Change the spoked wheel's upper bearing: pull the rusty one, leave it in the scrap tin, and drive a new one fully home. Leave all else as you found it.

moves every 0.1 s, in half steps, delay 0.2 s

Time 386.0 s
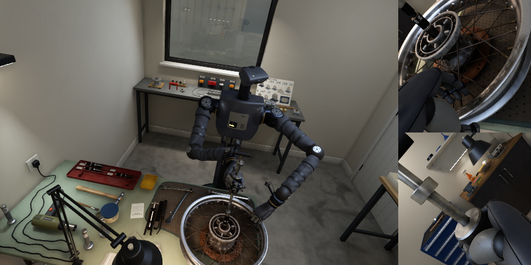C533 R568685418558507419418503442000t517550618i520556624m505539619r488548619l474565609e515716521 L613766444508600503592491537047t515484624i522422625m504422625r487422622l472420610e685679497

R492598515e504532537
R490538514e499512515
R485536513e494510515
Re496512514
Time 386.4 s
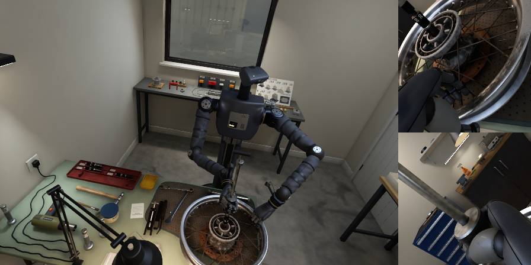C533 R569713418559505419419501441000t518550618i521556624m505539619r488547619l475565608e517730535 L614766444508600503592491537047t515484624i522422625m504422625r487422622l472420610e685679497

hold
hold
hold
R488410508e487476475
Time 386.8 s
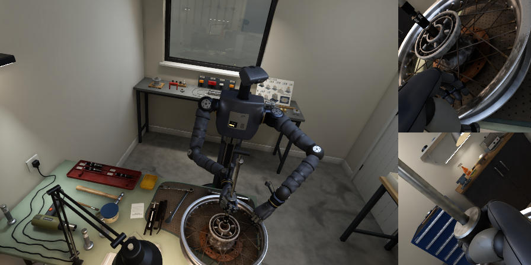C533 R569713418559507420420500441000t519550618i521556624m505539619r488547619l475565608e517730535 L614766444508600503592491537047t515484624i522422625m504422625r487422622l472420610e685680497

R491286503e486428425
R500182500495502497500e501374384
R504200507e517352385
R501408508e502454468
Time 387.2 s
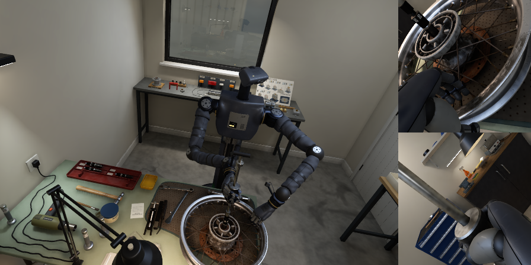C533 R569685417558507419419503442000t517550618i521556624m505539619r488548619l474566609e515723527 L613767444508600503592491537047t515484624i522422625m504422625r487422622l472420610e685680497

R496658508e483586569
R501478502509500501500e504478486
Re513426443
R503564509503498503500e492530526
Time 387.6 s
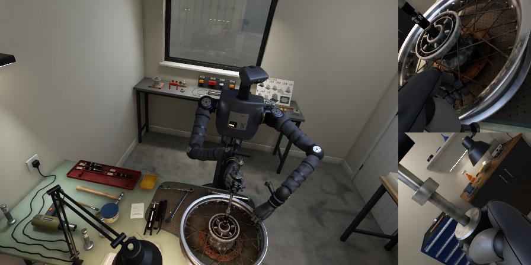C533 R568682417557509418418505443000t517550618i520556624m505539619r488548619l474566609e515716521 L613766444509600503592491537047t515484624i522422625m504422625r487422622l472420610e685679497

Re487572555
R498560501507500502500
hold
R501522504
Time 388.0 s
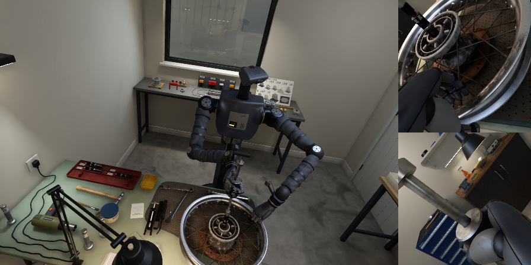C533 R568681417558507419418505443000t517550618i520556624m505539619r488548619l474566609e516719523 L613766444509600503592491537047t515484624i522422625m504422625r487422622l472420610e685679497

R496618506499500504500e495550548 L499498503
R494700508495498504500e499578580
R495664510497498503500e506558563
R496548512e501516521
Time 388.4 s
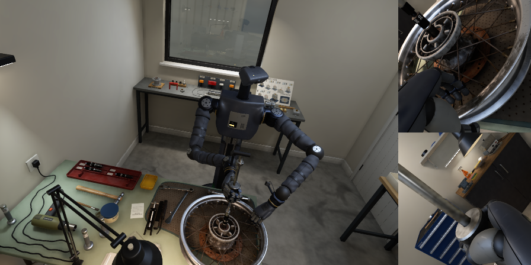C533 R569699417558507419418504442000t517550618i520556624m505539619r488548619l475566609e516723527 L613766444508600503592491537047t515484624i522422625m504422625r487422622l472420610e685679497

R495390510e486466463
R497266505501502502500e484418413
R503188503e498366379
R509218503e513350388
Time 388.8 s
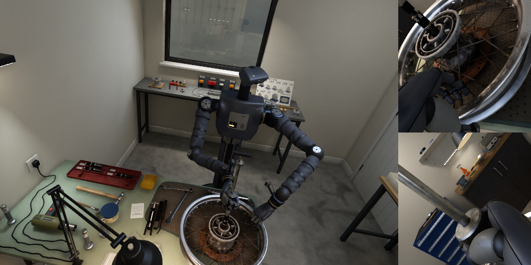C533 R569697417558505419418503442000t517550618i520556624m505539619r488547619l474565609e517728532 L613766444508600503592491537047t515484624i522422625m504422625r487422622l472420610e685680497

R508440504e501466477
R500662506e483592571 L503500501
R496754514e485616602
R497740509e501594592 L499498504
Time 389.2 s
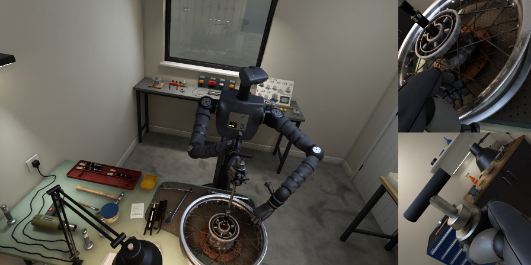C533 R569668417557504418418503443000t517551618i520556624m505539619r488548619l474566609e517709516 L613766444509600503592491537047t515484624i522422625m504422625r487422622l472420610e684680497

R498668507504500505500e507556561
R497600511e506530536
R494538513e499510515
Re496506508
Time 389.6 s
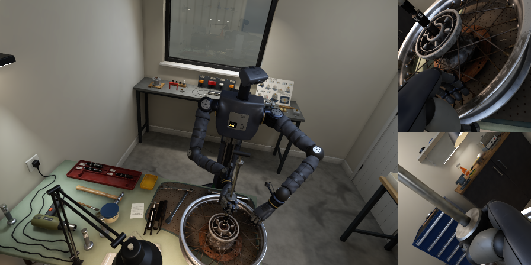C533 R569712417558504419419502442000t517551618i520556624m505539619r488547619l475565609e517730534 L614767444508600503592491537047t515484624i522422625m504422625r487422622l472420610e685679497

hold
R494526508 L497500499
R493526511
R493512511
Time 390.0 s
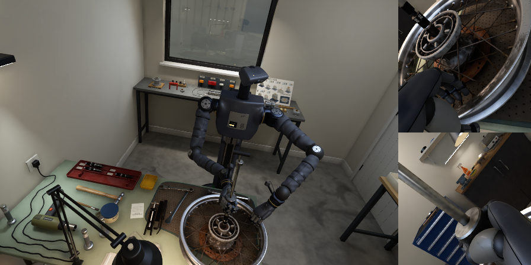C533 R569713417559505419419501441000t518551618i521556625m505539619r488547619l475565609e518730535 L613766444508600503592491537047t515484624i522422625m504422625r487422622l472420610e685679497

R494414508e487474473
R499292504e484428425
R504198505e498376385
R509194503e517344379
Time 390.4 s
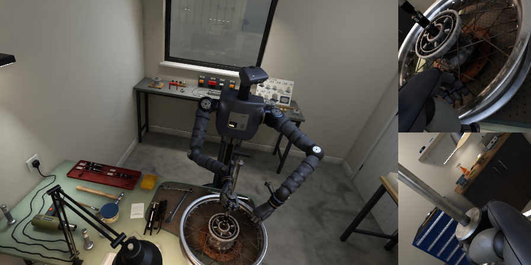C533 R568700417558505419419503442000t517551618i520556624m505539619r488547619l475565609e517728533 L613766444509600503592491537047t515484624i522422625m504422625r487422622l472420610e685680497

R509392503e505440456
R504638505e485576558 L504502499
R497482505507500502500e501484491 L500494506
Re512436454
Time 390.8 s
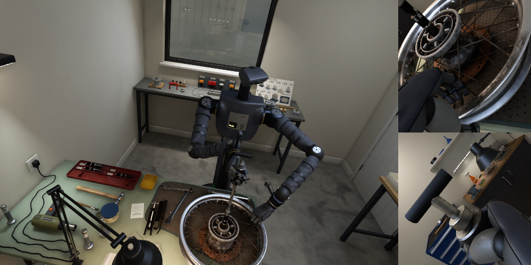C533 R569665416558504418418503442000t517551618i520556624m505539619r488548619l474566609e518709515 L613767444509600503592491537047t515484624i522422625m504422625r487422622l472420610e685680497

hold
hold
hold
hold
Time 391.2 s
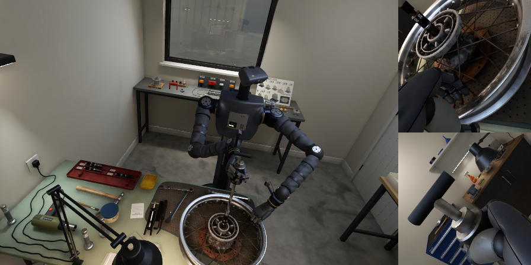C533 R569661416558505419418505442000t517551618i520556624m505538618r488548619l474566609e518708515 L613766444509600503592491537047t515484624i522422625m504422625r487422622l472420610e685679497

R505576509504500507500e466520520
R509662516501500510500e457562554
R504716511e476588575
R503702509e497578573
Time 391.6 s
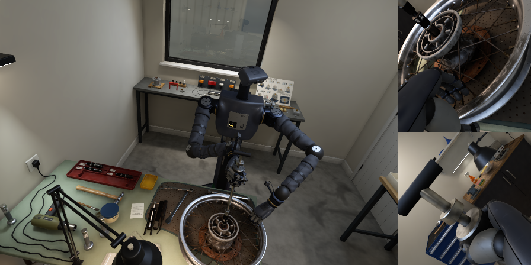C533 R568672418558505418418503442000t517551618i520556624m505539619r488548619l474566609e515710517 L613766444509600503592491537047t515484624i522422625m504422625r487422622l472420610e685679497

R502644512506500506500e502550552
R503556516e501518521
R504408511e493466466 L501494508
R508280506e495412415 L498496507
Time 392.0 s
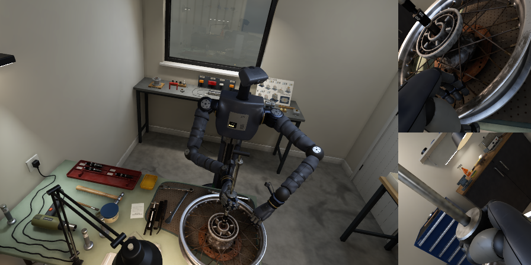C533 R568708418559505419419502441000t517551618i520556625m505539619r488547619l475565609e513726531 L613766443509600503592491537047t515484624i522422625m504422625r487422622l472420610e685679497

R515206506504502507500e510362385
R520212502e528334387
R518402503e511436458
R504498505501500502500
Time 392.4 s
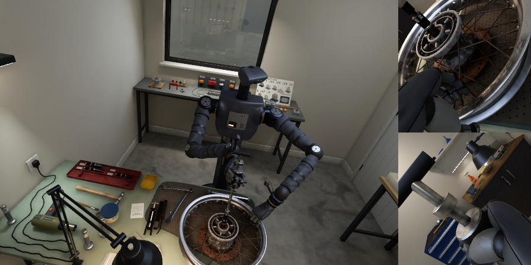C533 R568661418558505419418503442000t517551618i520556624m505539619r488548619l474565609e513711517 L612766444509600503592491537047t515484624i522422625m504422625r487422622l472420610e684680497

hold
hold
hold
hold
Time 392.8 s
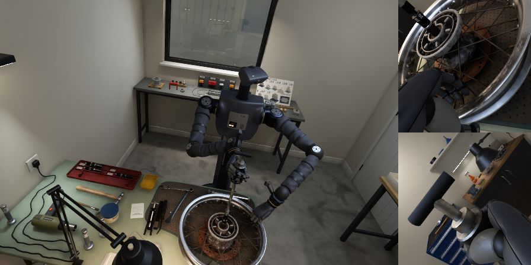C533 R568661418558504419418504442000t517551618i520556624m505538618r488548619l474566609e515706514 L612766444509600503592491537047t515484624i522422625m504422625r487422622l472420610e685679497

hold
hold
R506574506504500507500e491534524
R508660510503500509500e485576556
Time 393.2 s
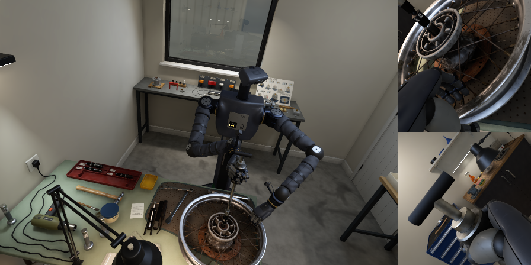C533 R569661417558505419418504442000t517551618i520556624m505538618r488548619l474566609e515706514 L613766444509600503592491537047t515484624i522422625m504422625r487422622l472420610e684680497

R507716508e489594575
R504704507e499580572
R507648508e504550551
R510560511
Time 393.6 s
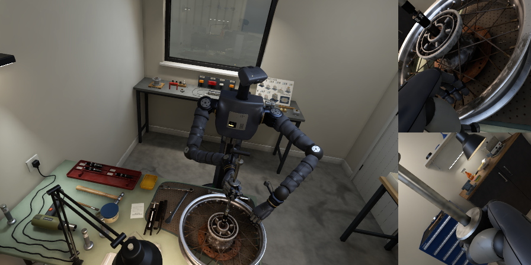C533 R568694418558505419419502442000t517552618i520557625m505539619r488548619l474566609e512720525 L612766444509600503592491537047t515484624i522422625m504422625r487422622l472420610e684680497

R511410509e499466465
R516282503e503410413
R523208501e518360382
R528212497e534334387
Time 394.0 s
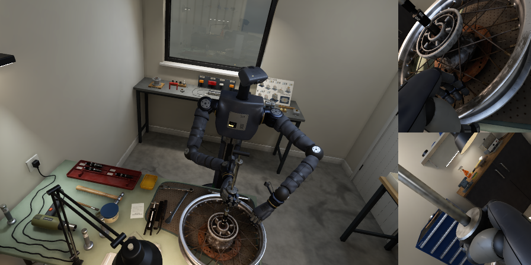C533 R568692418558504419419502442000t517552617i520557625m505539619r488548619l474565609e513724529 L612766444509600503592491537047t515484624i522422625m504422625r487422622l472420610e684680497

R522402501e516436459
R504498505501500502500
hold
hold
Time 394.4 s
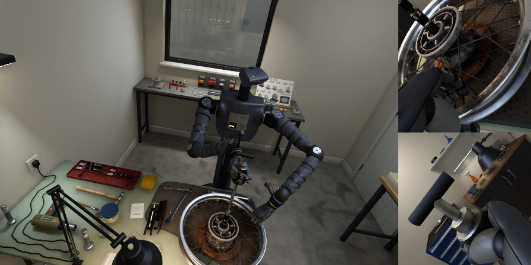C533 R571661415558505419419503442000t517551618i520556624m505538618r488548619l474566609e516705513 L613767443508600504592491537047t515484624i522422625m504422625r487422622l472420610e685680497

hold
hold
L505500503
hold
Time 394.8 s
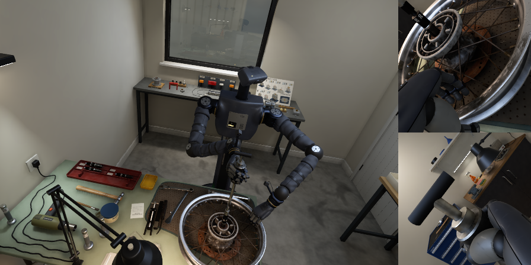C533 R569661417558504419419504442000t517551617i520556624m505538618r488548619l474566609e515706514 L612766444509600503592491537047t515484624i522422625m504422625r487422622l472420610e684680497

hold
R501508504
R504530505
R506572504e490530520
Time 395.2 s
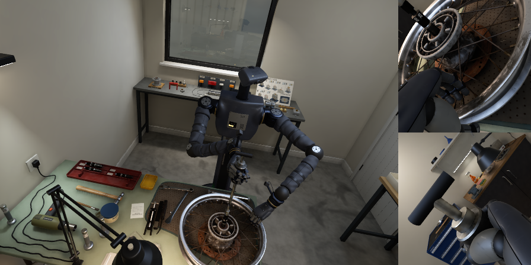C533 R570661417558505419419504442000t517551617i520556624m505538618r488548619l474567609e515706514 L612766444509600503592491537047t515484624i522422625m504422625r487422622l472420610e684680497

R507608502506500504500e488546533
R505640503e492560547
R506652506506502506500e497562554
R507644508e499554549
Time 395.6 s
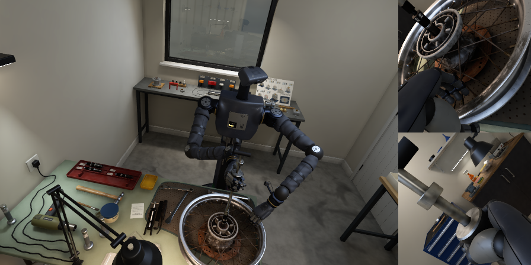C533 R569677418559504419419503442000t517552617i520557625m505539619r488548619l474566609e513713519 L612766444509600503592491537047t515484624i522422625m504422625r487422622l472420610e684680497

R509622508e505542540
R509590508e507528527
R509558510504502507500e506516517
R509528510e504506507
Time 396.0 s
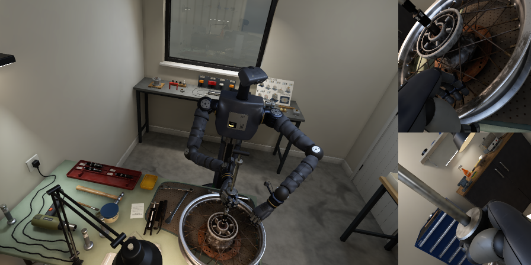C533 R568705418559505419419503441000t517552617i520557625m505539619r488548619l474566609e513726530 L612766444509600503592491537047t515484624i522422625m504422625r487422622l472420610e684680497

Re503500501
R508502510
hold
R508484510
R501384515501502502500e487466466
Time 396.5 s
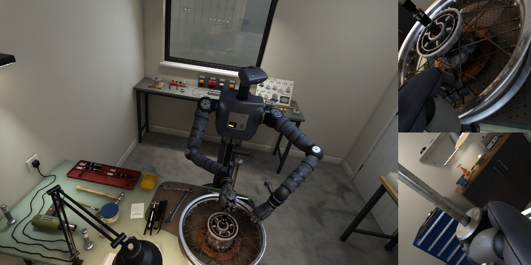C533 R568710418559505419419502441000t517552617i520557625m505539619r488548619l474565609e513728533 L613766444509600503592491537047t515484624i522422625m504422625r487422622l472420610e684680497

R493272517497502497500e481424428
R495210516e495376396
R501212510e514346390
R501400510e506442460
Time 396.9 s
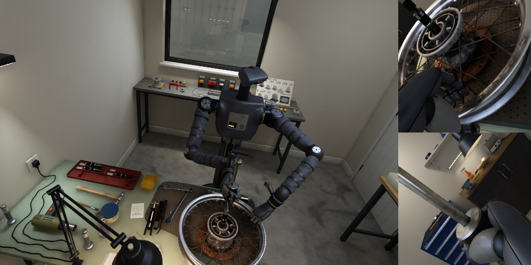C533 R567685419559501419419503441000t517552617i520557625m505539619r488548619l474566609e511720525 L613766444509600503592491537047t515484624i522422625m504422625r487422622l472420610e685680497

R501494508500500500500
hold
hold
L503500503
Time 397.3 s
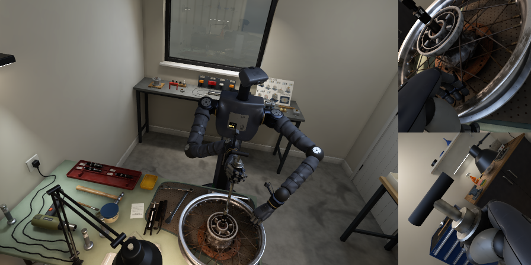C533 R566660418558501419419505442000t516552617i520556624m505538618r488548619l473566609e513708516 L612767443509600503592491537047t515484624i522422625m504422625r487422622l472420610e685680497

hold
R504490505
R500546513504500505500e489522516
R496628518502500506500e477568556
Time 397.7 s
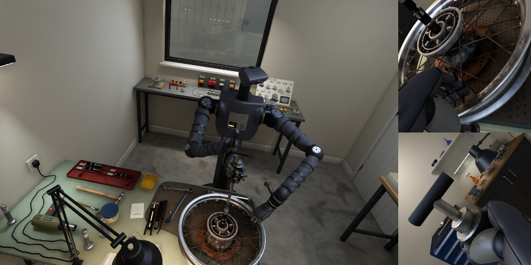C533 R567661419558501419419505442000t516552617i520556624m505538618r488548619l473567609e513708516 L613767444509600503592491537047t515484624i522422625m504422625r487422622l472420610e684680497

R492698513504500507500e481594582
R491712511e495590586
R490668514e503562566
R490596516e500532538
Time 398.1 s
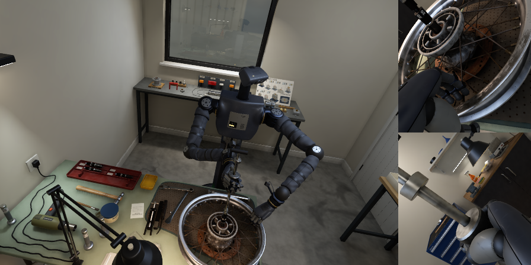C533 R567684420559500419419502441000t517552617i521557625m505538619r488548619l473565609e510721526 L613766444508600503592491537047t515484624i522422625m504422625r487422622l472420610e685680497

R492460513e489486487
R492326509505504503500e482434432
R494232506e488380392 L497494505
R498202507e505342380
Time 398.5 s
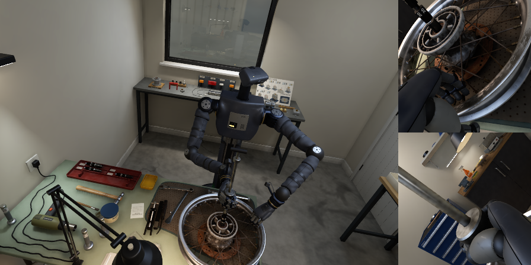C533 R567702420559500419419502441000t517552617i520557625m505538619r488548619l474565608e512728533 L613767444508600503592491537047t515484624i522422625m504422625r487422622l472420610e685680497

R497330511504500505500
R500492506500500500500
hold
hold
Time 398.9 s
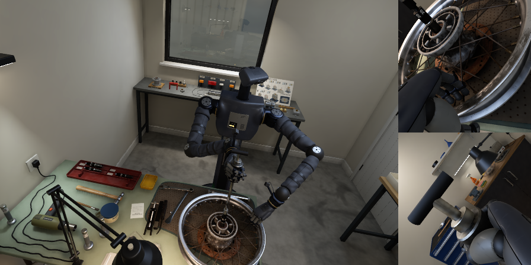C533 R566661419558501418418504442000t517552617i520556625m505538618r488548619l474566608e512709516 L613767444508600503592491537047t515484624i522422625m504422625r487422622l472420610e684680497

hold
hold
R499502509
R496572514502500506500e485538530
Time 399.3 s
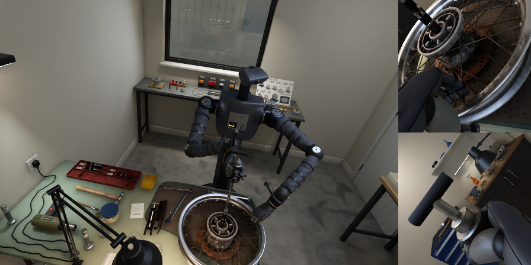C533 R566660419558500418418504442000t517552617i520556624m505538618r488548619l473566609e512709516 L613766444509600503592491537047t515484624i522422625m504422625r487422622l472420610e684680497

R494656515502500506500e478578566
R493708511e488596586
R493704511503500503500e502582583
R494648513e505554559
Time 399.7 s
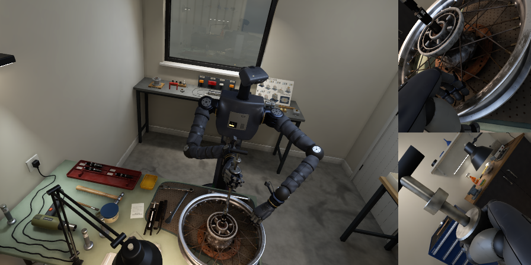C533 R566676420558500419419502442000t517552617i521557625m505538619r488548619l473565608e510717523 L613766444508600503592491537047t515484624i522422625m504422625r487422622l472420610e684680497

R493560517e498522526
R492418513e482472472
R489292510e476420422 L497494505
R493216511e488372388
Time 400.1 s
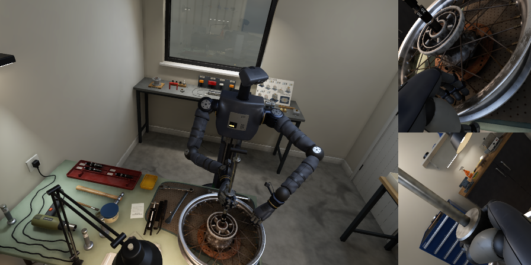C533 R567706420559499419419502441000t517552617i521556625m505538619r488548619l474565608e512729535 L613767444508600503592491537047t515484624i522422625m504422625r487422622l472420610e684680497

R500214513e507346388
R500400513e498442463
R501494508500500500500
hold
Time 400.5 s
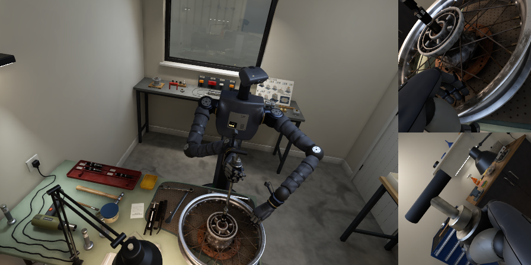C533 R566659419558502418418505442000t516551617i520556624m505538618r488548619l473566608e512707515 L613766444508600503592491537047t515484624i522422625m504422625r487422622l472420610e684680497

hold
hold
R499486504
hold
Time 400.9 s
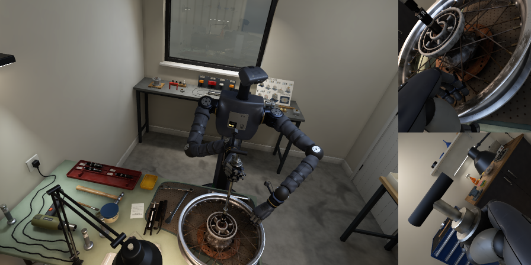C533 R565660420558499418418505443000t516552617i520556624m505538618r488548619l473567609e512709517 L612766444509600503592491537047t515484624i522422625m504422625r487422622l472420610e684680497

R500498506
R500516506506500504500
R500556506508500506500e487522517
R497600505508500506500e484542533
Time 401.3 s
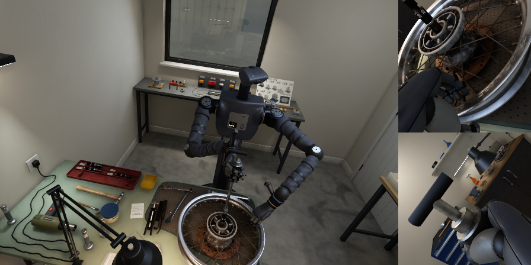C533 R566660420558499418418504442000t516552617i520556624m505538618r488548619l473566608e512709517 L613766444509600503592491537047t515484624i522422625m504422625r487422622l472420610e684680497

R496630506506500506500e485556549
R497646509507500508500e489560556
R496644512507500508500e493554555
R494628515507500508500e495544548
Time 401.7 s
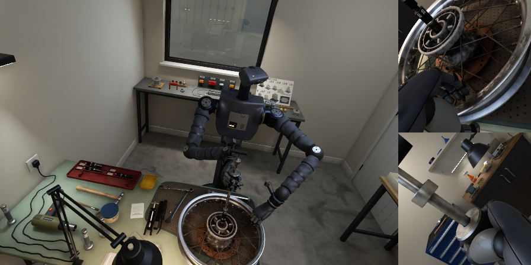C533 R566679420558502419419503442000t517552617i521556625m505538618r488548619l473565608e510718523 L613766444508600503592491537047t515484624i522422625m504422625r487422622l472420610e684680497

R492596515e495530535
R492566515504500507500e496518525
R492534515e492508513
Re489502506
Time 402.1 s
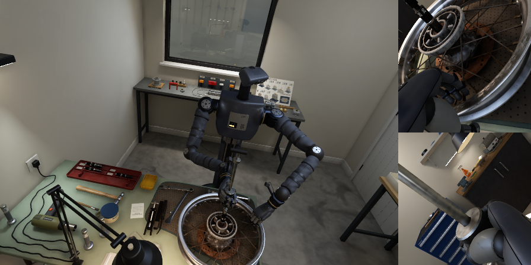C533 R566706420559504419419502441000t517552617i521557625m505538619r488548619l474565608e511728533 L613767444508600503592491537047t515484624i522422625m504422625r487422622l472420610e684680497

R492504515
hold
hold
R490396514504502507500t504528482m500498499l497499501e477460461
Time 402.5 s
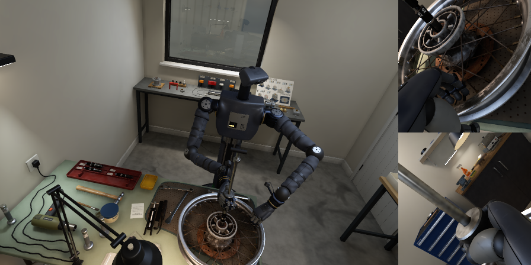C533 R566710420559504419419502441000t517552617i521557625m505538619r488548619l474565608e511729535 L613767444508600503592491537047t515484624i522422625m504422625r487422622l472420610e684680497

R489286512505502509500e473414418
R496216512l499498500e488368388
R501218510t504528481m500499500l499496499e509344387
R499400511e499440460
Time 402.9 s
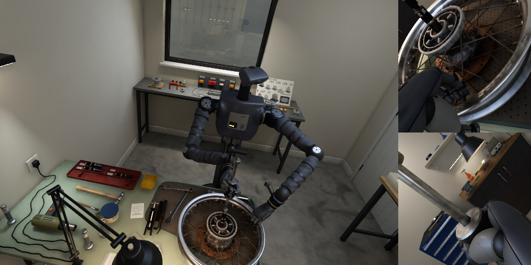C533 R566680420558505419419502442000t517552618i520557625m505538618r488548619l474565609e509721527 L613766444508600503592491537047t515484624i522422625m504422625r487422622l472420610e684680497

R499494504500500500500l499498500
R499482509
R506486504508500506500
hold
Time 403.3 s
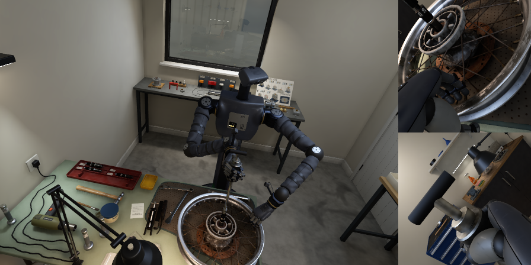C533 R565661420558504418418505442000t516552617i520556624m505538619r488548619l474566609e511708516 L612766444509600503592491537047t515484624i522422625m504422625r487422622l472420610e684680496

hold
hold
R504488507
R504502507
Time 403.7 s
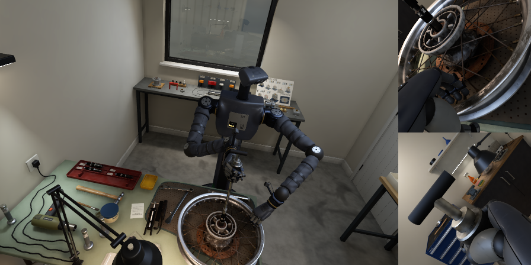C533 R565661419558504419418504442000t516552617i520556625m505538619r488548619l474566609e511707516 L612766444509600503592491537047t515484624i522422625m504422625r487422622l472420610e684680497

R506522504e492504503
R504562505508500506500e489522516
R502604506508500506500e489546535
R502630506e489558548
